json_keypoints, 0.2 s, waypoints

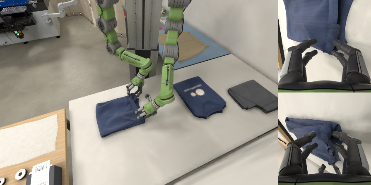R 331 -60 57, 39 -41 -83, -26 81 -52, 42, tips 18 -29 146, 18 29 147, -18 29 147, -18 -29 147. L 509 22 57, 7 -55 -83, -47 72 -52, 42, tips 18 28 147, 18 -29 147, -18 -29 147, -18 29 147. Base. Camera 920 46 817, -63 -5 -78, -7 100 -1
{"right": {"points": [284.0, -10.9, 156.4, 338.7, -84.8, 73.4, 322.5, -34.9, 41.1], "thumb": [18.5, -29.0, 146.4], "index": [18.4, 28.6, 146.6], "middle": [-18.4, 29.0, 146.8], "ring": [-18.4, -28.8, 146.6]}, "left": {"points": [500.9, 88.0, 156.7, 494.5, 43.6, 41.2, 523.2, -0.5, 72.9], "thumb": [18.3, 28.5, 147.2], "index": [18.4, -29.0, 146.9], "middle": [-18.4, -29.0, 146.9], "ring": [-18.4, 29.4, 147.0]}, "base": [0.0, 0.0, 0.000]}

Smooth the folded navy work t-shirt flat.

{"right": {"points": [289.6, -21.2, 158.8, 342.5, -91.0, 70.5, 323.2, -36.3, 40.0], "thumb": [18.4, -31.0, 146.4], "index": [18.4, 30.6, 146.6], "middle": [-18.4, 31.0, 146.8], "ring": [-18.4, -30.8, 146.6]}, "left": {"points": [503.5, 77.2, 159.0, 494.1, 42.3, 40.0, 524.3, -7.2, 70.1], "thumb": [18.3, 30.5, 147.2], "index": [18.4, -31.0, 146.9], "middle": [-18.4, -31.0, 146.9], "ring": [-18.4, 31.4, 147.0]}, "base": [0.2, -0.4, 0.000]}
